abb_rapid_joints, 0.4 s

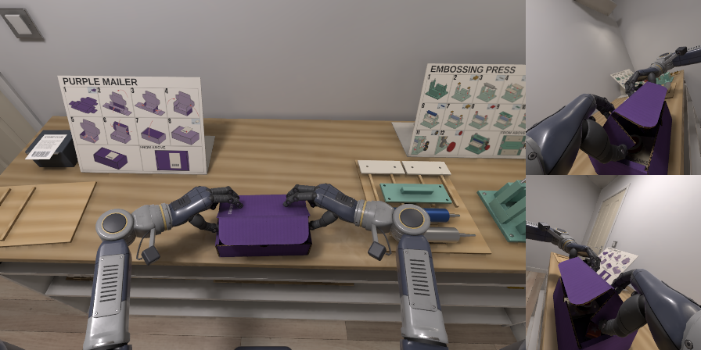R joints 67 10 -57 94 83 -76 -61, 444 -86 112, 13 67 -73, 53 58 62, 58, tips 15 10 125, 23 84 126, 6 83 125, -10 40 66, -21 39 59. L joints 70 6 -58 95 81 -77 -61, 440 85 110, 14 -67 -73, -55 56 -62, 58, tips 15 -10 125, 24 -84 126, 6 -83 125, -10 -40 66, -21 -39 59. Torso joints 601. Base. Head 0 50. Camera 109 0 658, 64 0 -77, 0 -100 0
T_ROB_R: MoveAbsJ [67.4,9.6,-57.3,93.8,83.3,-76.3,-61.1], vmax, fine, tool0;
T_ROB_R: g_MoveTo 58.3;
T_ROB_R: Set_thumb [15.5,10.3,125.1];
T_ROB_R: Set_index [23.2,83.6,125.7];
T_ROB_R: Set_middle [6.5,83.5,125.5];
T_ROB_R: Set_ring [-9.7,40.1,65.8];
T_ROB_R: Set_little [-21.4,39.0,59.3];
T_ROB_L: MoveAbsJ [70.0,6.2,-57.7,95.5,80.6,-77.0,-61.2], vmax, fine, tool0;
T_ROB_L: g_MoveTo 58.3;
T_ROB_L: Set_thumb [15.0,-10.2,124.5];
T_ROB_L: Set_index [23.5,-84.3,125.6];
T_ROB_L: Set_middle [5.9,-82.8,124.9];
T_ROB_L: Set_ring [-9.7,-40.2,65.9];
T_ROB_L: Set_little [-21.4,-38.7,59.4];
Set_torso [601.0];
Set_base [0.0,0.0,0.0];
Set_head [0.0,49.9];

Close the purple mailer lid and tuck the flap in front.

T_ROB_R: MoveAbsJ [67.6,9.1,-56.9,92.2,84.8,-77.3,-64.7], vmax, fine, tool0;
T_ROB_R: g_MoveTo 56.3;
T_ROB_R: Set_thumb [15.5,12.4,124.1];
T_ROB_R: Set_index [23.1,83.5,125.7];
T_ROB_R: Set_middle [5.6,83.3,124.8];
T_ROB_R: Set_ring [-9.8,40.7,65.3];
T_ROB_R: Set_little [-20.7,38.7,59.4];
T_ROB_L: MoveAbsJ [70.2,5.7,-57.3,94.0,82.0,-77.9,-64.6], vmax, fine, tool0;
T_ROB_L: g_MoveTo 55.6;
T_ROB_L: Set_thumb [15.6,-11.5,124.7];
T_ROB_L: Set_index [23.6,-81.4,125.6];
T_ROB_L: Set_ring [-9.7,-40.3,66.0];
T_ROB_L: Set_little [-21.2,-38.7,59.5];
Set_base [0.1,0.2,0.0];
